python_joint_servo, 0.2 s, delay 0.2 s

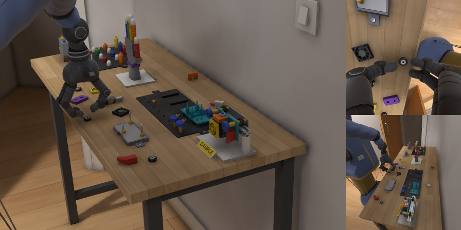R joints 134 23 -113 136 -58 24 4, 492 -29 26, 0 0 -100, -95 -30 0, 27, tips 0 -26 159, 15 24 161, -15 24 160. Torso joints 404. Base. Camera 450 -1667 759, 17 89 -42, 98 -21 -5
arm.servo_j([2.336, 0.403, -1.977, 2.371, -1.018, 0.426, 0.067])
arm.gripper.move(0.027)
arm.move_thumb(0.000, -0.026, 0.159)
arm.move_index(0.015, 0.024, 0.161)
arm.move_middle(-0.015, 0.024, 0.160)
torso.move(0.404)
base.move(0.000, 0.000, 0.000)

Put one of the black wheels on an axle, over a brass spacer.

arm.servo_j([2.309, 0.401, -1.990, 2.376, -1.017, 0.390, 0.065])
arm.move_index(0.015, 0.024, 0.160)
arm.move_middle(-0.015, 0.023, 0.160)
